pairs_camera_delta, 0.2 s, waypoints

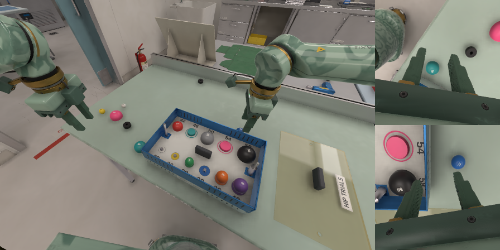R 198 -9 453, 0 65 76, 21 -74 64, 48. L -307 -12 397, 0 64 77, 7 -77 64, 36. Base. Camera 457, 0 -65 -76

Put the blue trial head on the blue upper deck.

R: position x=+19 y=-2 z=+47 rotation rx=+0.5 ry=+0.6 rz=-0.5 | L: position x=+0 y=+0 z=+0 rotation rx=-0.1 ry=-0.2 rz=-0.1 | base forward=+0 left=+0 turn_left=+0.0
